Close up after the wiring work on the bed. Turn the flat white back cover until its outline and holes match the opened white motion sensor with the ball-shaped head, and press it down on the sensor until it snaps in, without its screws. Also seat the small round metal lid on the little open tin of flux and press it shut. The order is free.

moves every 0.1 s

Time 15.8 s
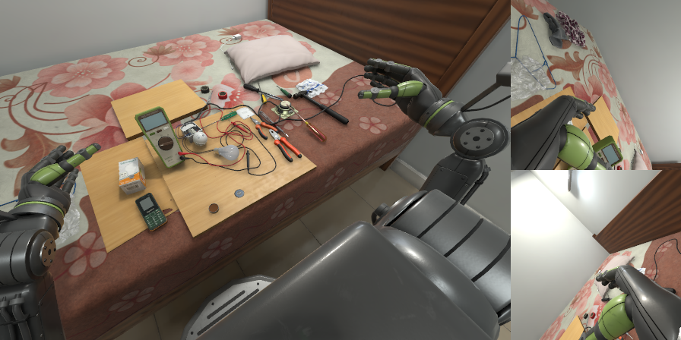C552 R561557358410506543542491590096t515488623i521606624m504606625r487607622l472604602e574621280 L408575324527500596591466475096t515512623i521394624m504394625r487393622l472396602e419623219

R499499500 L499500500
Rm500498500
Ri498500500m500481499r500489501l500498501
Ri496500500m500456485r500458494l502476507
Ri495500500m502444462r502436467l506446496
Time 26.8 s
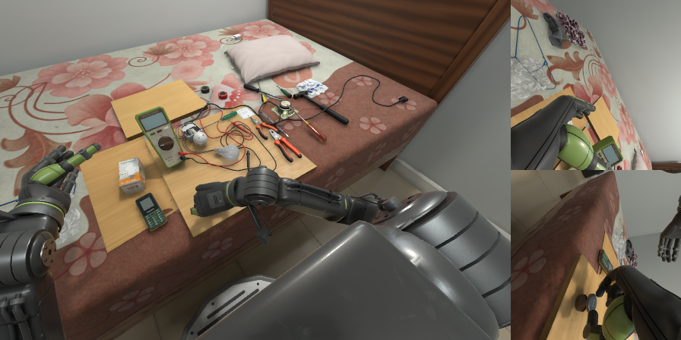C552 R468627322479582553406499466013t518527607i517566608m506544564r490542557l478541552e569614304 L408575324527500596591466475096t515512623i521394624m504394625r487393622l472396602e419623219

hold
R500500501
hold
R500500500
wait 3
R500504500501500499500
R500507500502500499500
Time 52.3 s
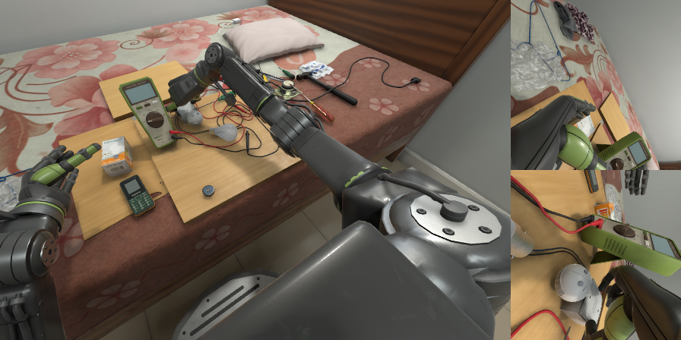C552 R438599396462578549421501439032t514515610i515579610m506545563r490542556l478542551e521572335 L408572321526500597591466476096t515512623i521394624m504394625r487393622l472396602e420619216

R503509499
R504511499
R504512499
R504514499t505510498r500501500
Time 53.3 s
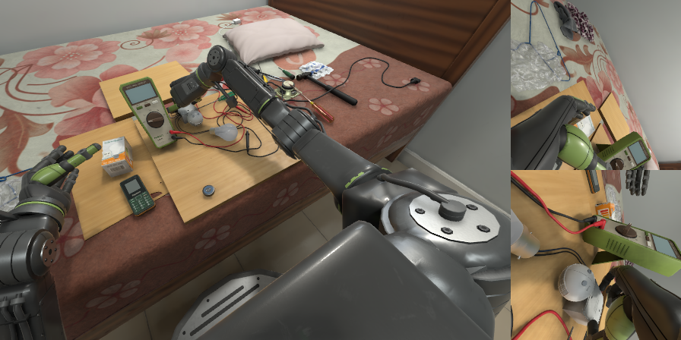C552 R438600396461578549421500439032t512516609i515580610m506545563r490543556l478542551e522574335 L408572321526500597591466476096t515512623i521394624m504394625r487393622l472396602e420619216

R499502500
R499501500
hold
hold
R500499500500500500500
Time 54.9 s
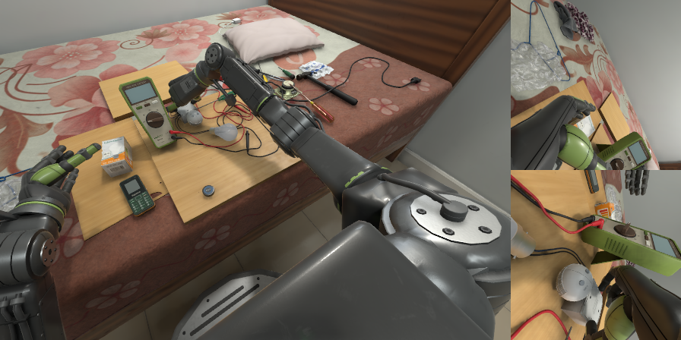C552 R438600396462579549421501438033t513514611i515580611m506545563r490543556l478542551e521572334 L408572321526500597591466476096t515512623i521394624m504394625r487393622l472396602e420619216

Rt500496506i500504506
Rt499498504
Rt499499503
Rt501500501
hold
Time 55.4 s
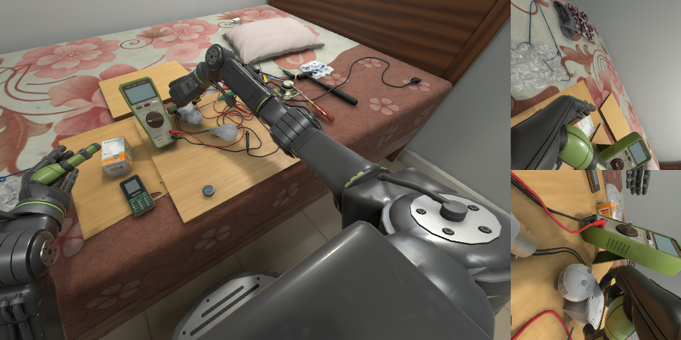C552 R438600396463579549421501438038t513511617i515583616m506545563r490543556l478542551e521573334 L408572320526500597591466476096t515512623i521394624m504394625r487393622l472396602e420619216

R501497500i500501501m500500502r500499501l500499501
R501495500
R500493499i500500501
R501491499t500499499m500499503r500500502l501499502
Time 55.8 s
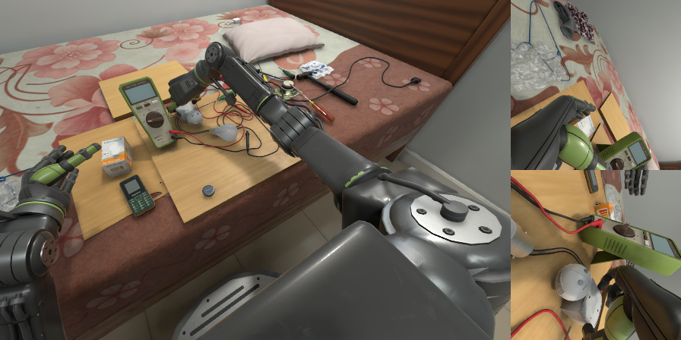C552 R438599396462579549421501438039t514511617i515584617m506545565r490542557l478541552e521572334 L408572320526500597591466476096t515512623i521394624m504394625r487393622l472396602e420619216

R503487502i499500500m500499505r500500502l501498503
R507481502501500500500t501498500i500501500m500500506r500499506l501499505
R514472497502500501500m500500506r500499504
R520467491504500503500m500500505r500500504l500500502
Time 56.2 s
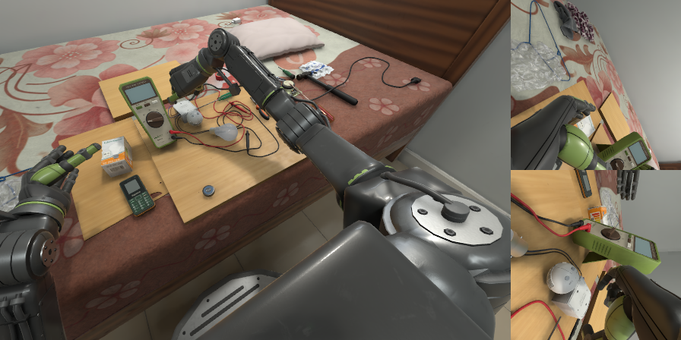C552 R445592398462577551421501439040t515509616i515585617m506544572r490541562l479540557e526573338 L410575323526500597591466476096t515512623i521394624m504394625r487393622l472396602e422622218

R523466487505500504500r500500502l500500502
R523468484506499505500r500500502
R521470484506499505500r500500502l500500502
R519474485504500504500
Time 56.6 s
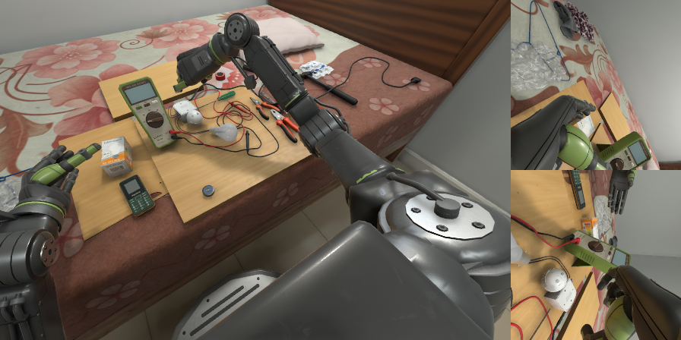C552 R452576390456569557421501438040t515509617i515585617m506544574r490541565l478539559e537575336 L408572320526500597591466476096t515512623i521394624m504394625r487393622l472396602e420619216

R514480488503500502500r500499501
R510486492502500502500r500499501l501500501
R505492496
hold
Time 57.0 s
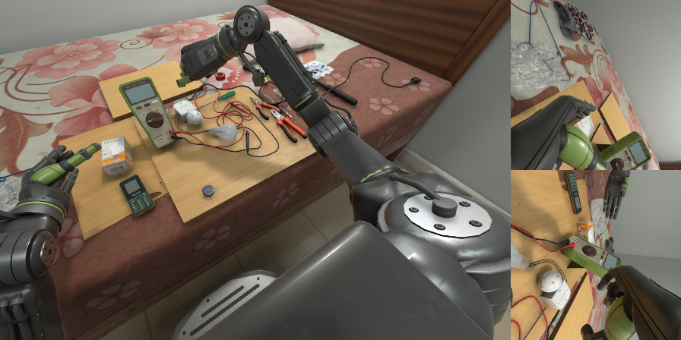C552 R456571387455567559421501439040t515509617i515585617m506544574r490540566l479539560e542576336 L408572321526500597591466476096t515512623i521394624m504394625r487393622l472396602e420619216

hold
hold
R500499499501500500500
hold
hold
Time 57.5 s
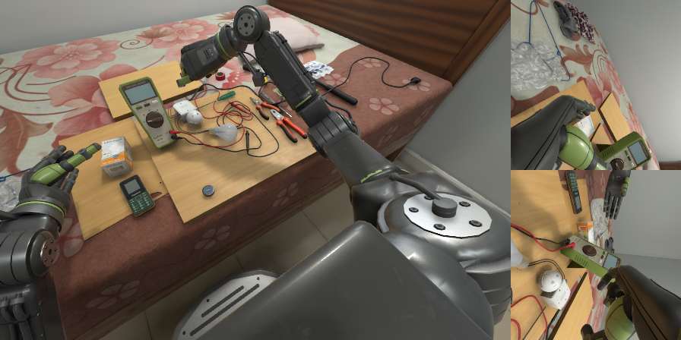C552 R456571387455567559421501439040t515509617i515585617m506544574r490540566l479539560e543576336 L408572321526500597591466476096t515512623i521394624m504394625r487393622l472396602e420619216

hold
hold
hold
hold
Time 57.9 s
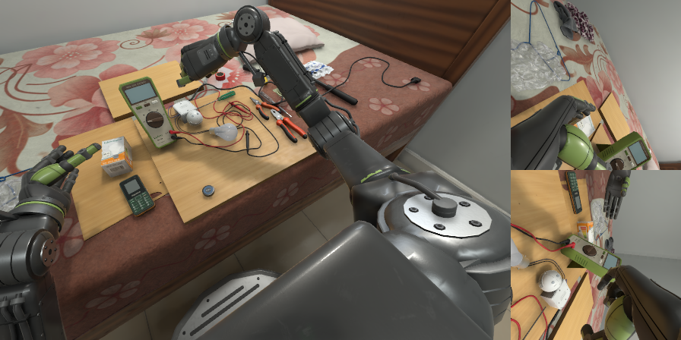C552 R456571387455567559421501439040t515509617i515585617m506544574r490540566l479539560e543576336 L408572321526500597591466476096t515512623i521394624m504394625r487393622l472396602e420619216

hold
hold
hold
hold
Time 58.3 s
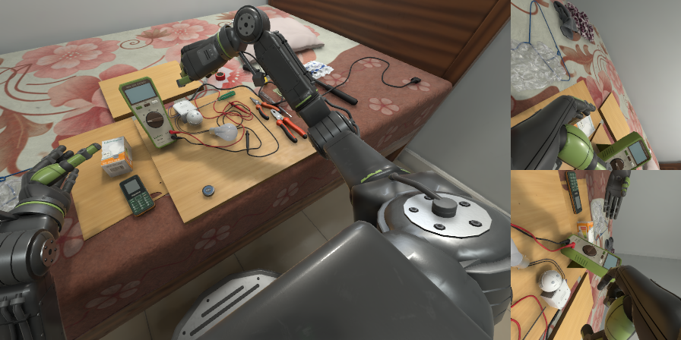C552 R456571387455567559421501439040t515509617i515585617m506544574r490540566l479539560e543576336 L408572321526500597591466476096t515512623i521394624m504394625r487393622l472396602e420619216

done
